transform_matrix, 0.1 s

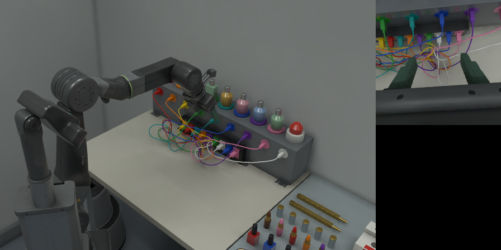R 311 -515 238, 29 -41 -86, -81 -58 0, 70. Base. Camera -969 -167 1068, 81 -18 -55, -20 -98 2
matrix: 0.503 -0.814 0.291 0.311 -0.701 -0.581 -0.414 -0.515 0.506 0.004 -0.863 0.238; gripper: 0.070
base: 0.000 0.000 0.000

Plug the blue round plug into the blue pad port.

matrix: 0.483 -0.814 0.322 0.289 -0.674 -0.581 -0.456 -0.470 0.558 0.004 -0.830 0.257
